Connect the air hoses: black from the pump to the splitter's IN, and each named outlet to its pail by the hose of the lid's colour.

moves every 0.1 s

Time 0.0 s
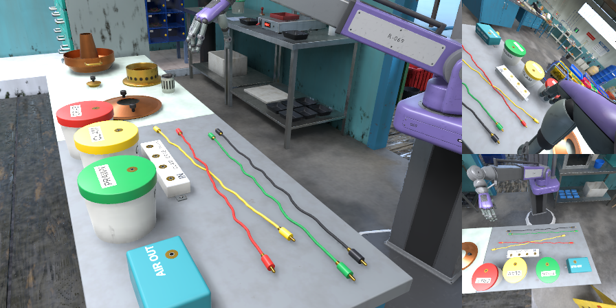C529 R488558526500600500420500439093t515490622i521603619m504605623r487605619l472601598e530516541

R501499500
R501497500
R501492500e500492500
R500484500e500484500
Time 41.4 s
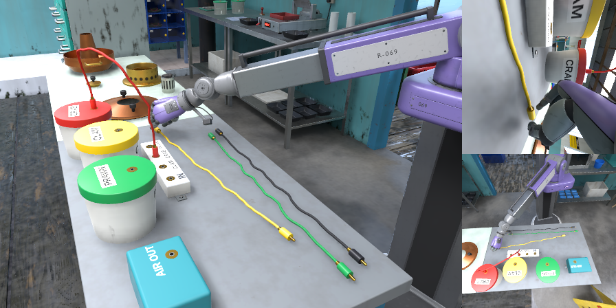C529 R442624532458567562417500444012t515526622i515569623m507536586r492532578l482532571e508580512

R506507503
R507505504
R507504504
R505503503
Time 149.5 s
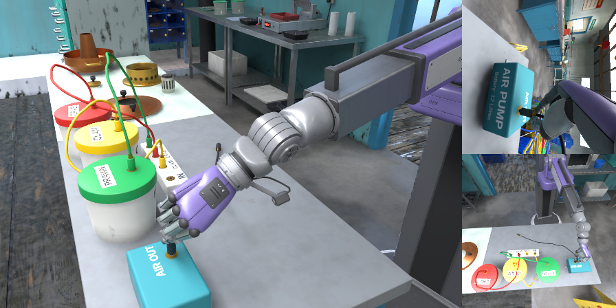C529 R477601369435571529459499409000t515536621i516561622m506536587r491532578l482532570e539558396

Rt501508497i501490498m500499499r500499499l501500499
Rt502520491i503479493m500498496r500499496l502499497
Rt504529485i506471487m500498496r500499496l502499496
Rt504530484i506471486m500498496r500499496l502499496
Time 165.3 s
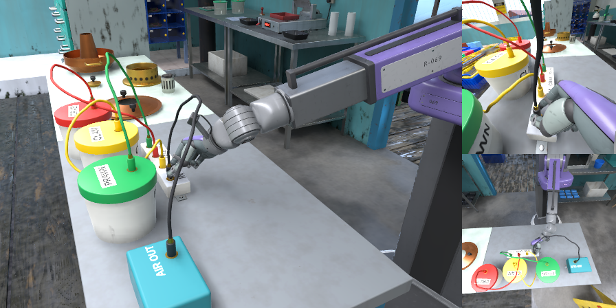C529 R465615444438574475473509596000t517541621i516565623m507532570r492529564l482531556e530571437

hold
hold
hold
hold
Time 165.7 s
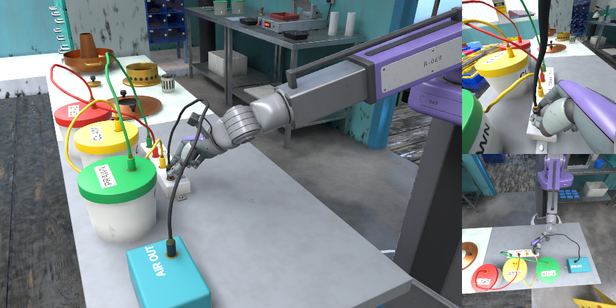C529 R465615444438574475473509596000t517541621i516565623m507532570r492529564l482531556e530571437

hold
R500505499
R500507499
R499509498
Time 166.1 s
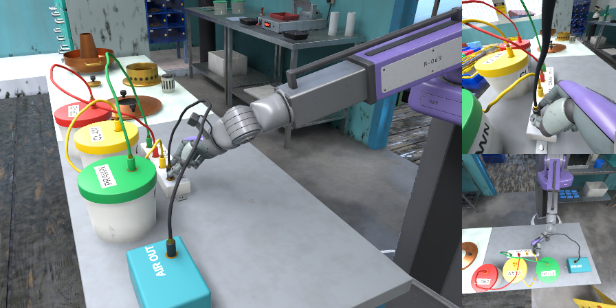C529 R465615444438574475473509596000t517541621i516565623m507532570r492529564l482531556e530571437

R499510498t500529484
R499512497t503530482
R499513497
R499511498
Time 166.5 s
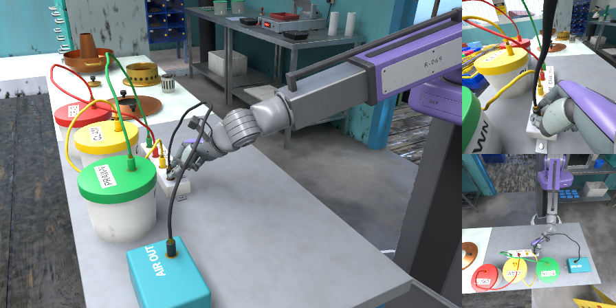C529 R466617443437574476473509596000t518542621i517565623m507532570r492529564l482531556e530573437

R499512498
hold
R498511498
hold
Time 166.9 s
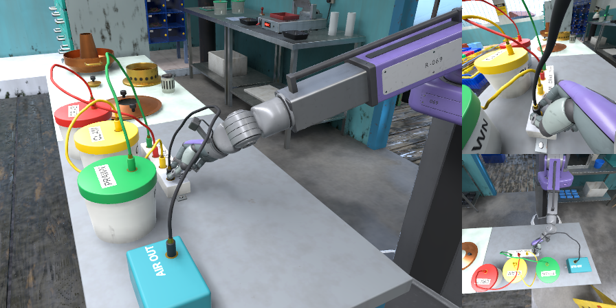C529 R466617443437574476473509596000t519542621i517566623m507532570r492529564l482531556e530573436

hold
hold
hold
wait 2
R499507499
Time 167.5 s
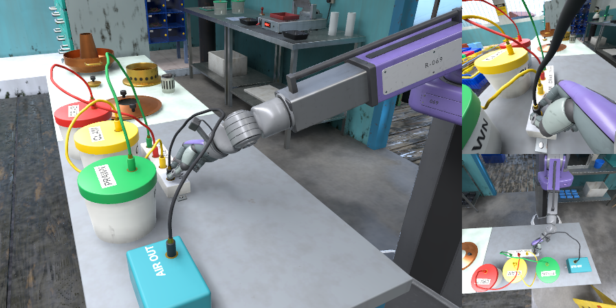C529 R466617443437574476473508596000t519542620i517566623m507532570r492529564l482531556e530573436

R499504500t501522488i503473491r500500499
R500501500t500508497i500490498r500500499
R500498501t499500500i499500500r499500500
R499497501t499500500i497501500r499500500
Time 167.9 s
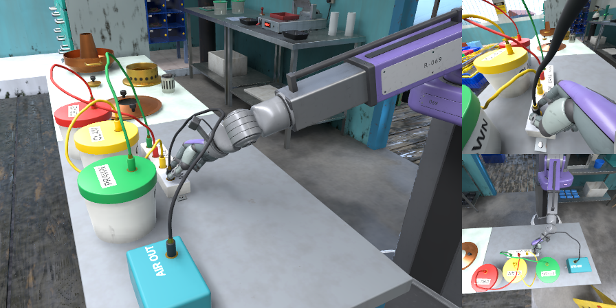C529 R466617443438574475473509596000t519541621i518568623m507532570r492529564l482531556e530572437

R500498501t500499500i499500500r500500499
R500498500i499500500r500500499
R501498500t501498499i499503500
R502498501502498499500t499491500i498506500m500501505r500500503l500500502
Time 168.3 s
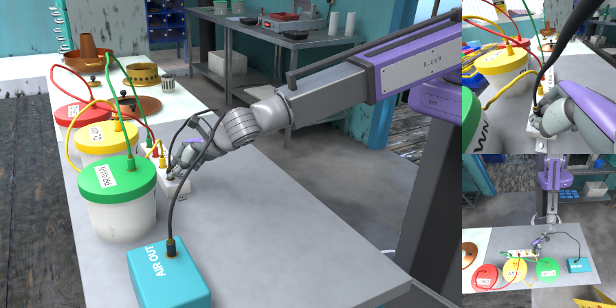C529 R466616443438575475473510596000t519539621i517569623m507532570r492529564l482531556e530572437

R505498502504496498500t498487500m500502509l500500508
R507498503508492496500t497489501i498502500m500502509r500501509l500499508
R510498503511489494500i499499500m500501505r500501506l500500506
R511497503513487493500t498498501i499497500m499501503l501500505
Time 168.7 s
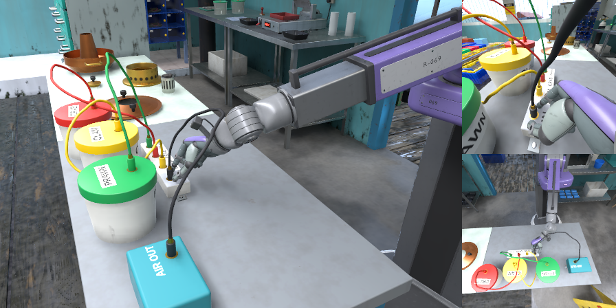C529 R468616444443579476467504594011t517528622i515574623m507534579r492529571l482530563e532571438

R511497503513487492500m499501503r499501503l501500504
R511497503513487492500i500497500r499501503l501501504
R512497503514487492500m500501503r499501503
R514496504514486493500i500498500m500501503r500501503l500501502
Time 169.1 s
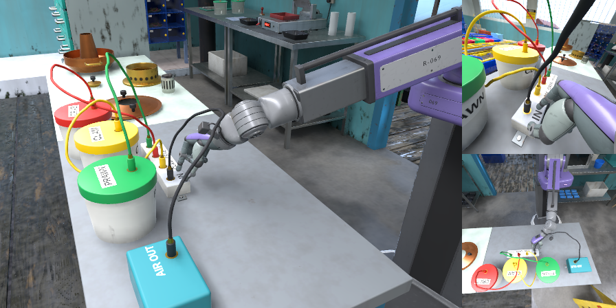C529 R473615445457589483448491585011t515526622i515570623m506535582r491531576l482531568e535568439

R516495504514486492500m500501503l500501502
R518495505514486492500m500501504
R521494505513487492500l500501502
R527493507511489494500
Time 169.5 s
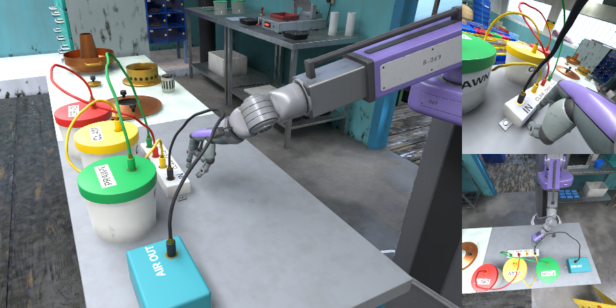C529 R480614447469595494432482571011t515526622i515569623m506536586r492531578l482532570e540566440

R533491509509491495500
R537488511507493496500
R537483511505495497500
R531475509503497498500
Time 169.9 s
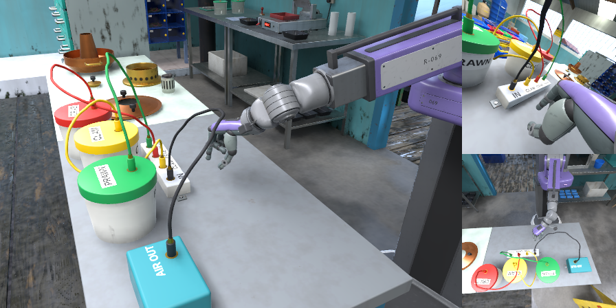C529 R494609451474597500424480562012t515526622i515569623m506536587r492531578l482532571e553561444

R524467507
R516469505
R511477504
R506487502
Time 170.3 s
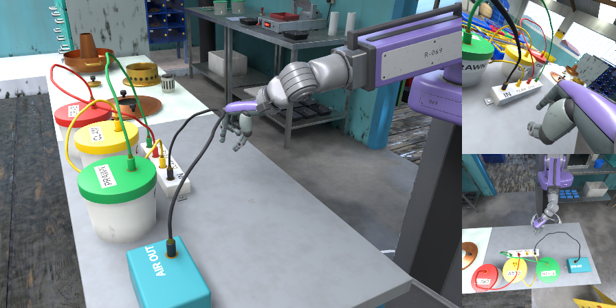C529 R501598453475597501423480561012t515526622i515569623m506536587r492531578l482532571e561552446

hold
hold
hold
hold
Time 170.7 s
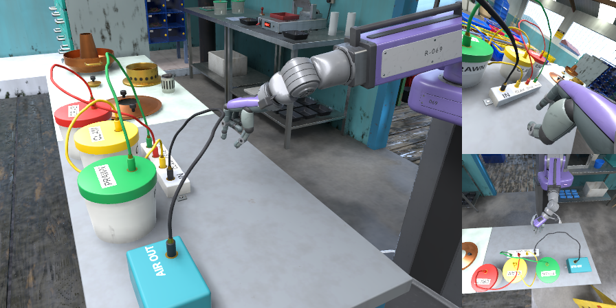C529 R502597453475597501423480561012t515526622i515569623m506536587r492531578l482532571e561551446

hold
hold
hold
hold
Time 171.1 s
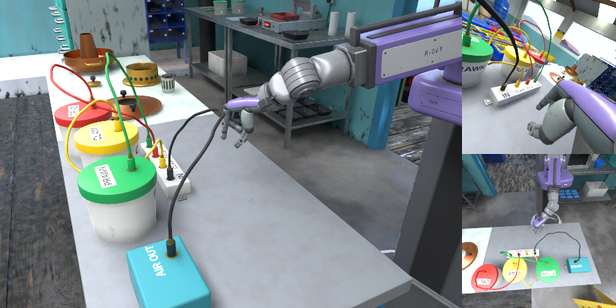C529 R502597453475597501423480561012t515526622i515569623m506536587r492531578l482532571e561551446

hold
hold
hold
hold
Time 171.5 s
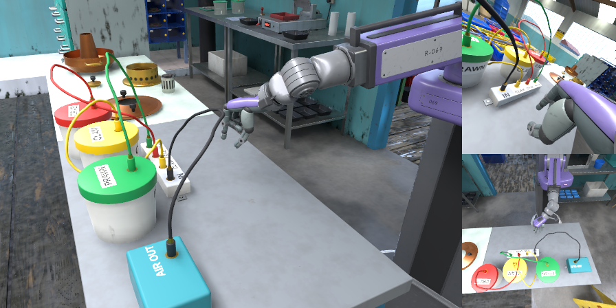C529 R502597453475597501423480561012t515526622i515569623m506536587r492531578l482532571e561551446

done
